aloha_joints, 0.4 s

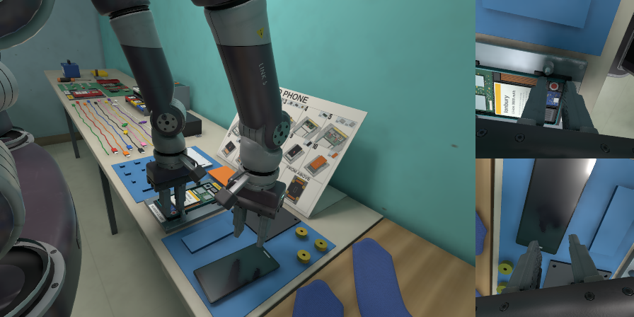R joints -2 21 31 102 0 26 -22, 414 -176 64, 0 0 -100, -41 91 0, 38. L joints -31 24 31 107 1 18 120, 343 17 31, 0 0 -100, -100 0 0, 24. Torso joints 677. Base. Camera 137 -439 421, 58 67 -46, 78 -62 8
[-0.543, 0.423, 0.547, 1.866, 0.010, 0.307, 2.100, 0.25, -0.038, 0.366, 0.541, 1.780, 0.003, 0.454, -0.387, 0.41, 0.677, 0.000, 0.000, 0.000]

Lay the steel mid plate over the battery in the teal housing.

[-0.364, 0.395, 0.506, 1.852, 0.007, 0.387, 1.921, 0.68, 0.003, 0.311, 0.573, 1.853, 0.007, 0.403, -0.031, 0.94, 0.677, 0.000, 0.000, 0.000]
